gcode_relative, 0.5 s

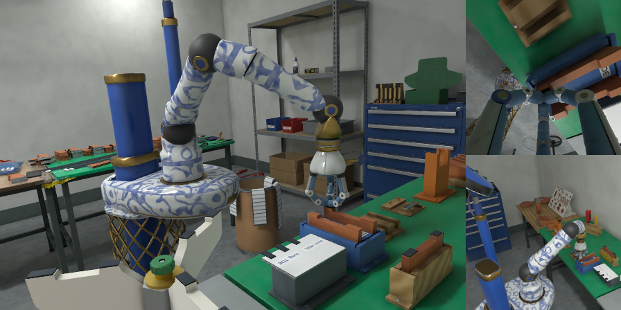R 551 0 97, -1 0 -100, 13 -99 0, 0, tips 0 -8 133, 7 4 133, -7 4 133. Base. Camera 787 -804 431, -53 82 -22, 85 53 -8

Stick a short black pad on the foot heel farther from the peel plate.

G91 G1 X-0.6 Y-0.4 Z-19.5 A0.0 B0.0 C0.0 S0.0
M100 (thumb) 0.0 11.4 -8.0
M100 (index) -13.1 -7.5 -12.3
M100 (middle) 13.2 -7.5 -12.2
